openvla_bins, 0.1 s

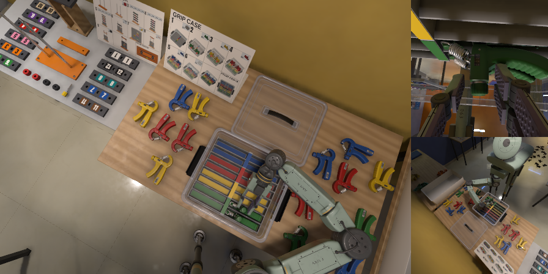R 168 290 945, -40 84 38, 89 45 -5, 36. Base. Camera 1090, 0 -24 -97

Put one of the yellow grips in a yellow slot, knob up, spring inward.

128 123 118 130 128 128 77 128 128 128
